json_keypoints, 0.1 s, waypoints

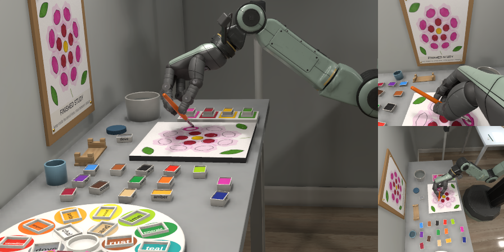R 704 169 89, 11 60 -79, 97 -24 -4, 6, tips 20 43 149, 31 66 150, 8 69 150, -14 52 68. Camera 356 1390 425, 25 -93 -29, -97 -24 -5
{"arm": {"points": [690.4, 97.8, 184.4, 691.2, 172.5, 89.6, 716.1, 166.4, 88.5], "thumb": [20.1, 42.5, 149.2], "index": [31.1, 65.7, 150.3], "middle": [8.5, 68.8, 149.9], "ring": [-13.5, 51.6, 67.7]}}

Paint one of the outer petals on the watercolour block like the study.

{"arm": {"points": [692.7, 111.0, 182.6, 695.3, 186.1, 88.5, 714.7, 181.5, 87.6], "thumb": [24.4, 60.6, 143.2], "index": [28.2, 53.4, 145.4], "middle": [7.6, 63.0, 147.4], "ring": [-13.5, 50.7, 67.6]}}
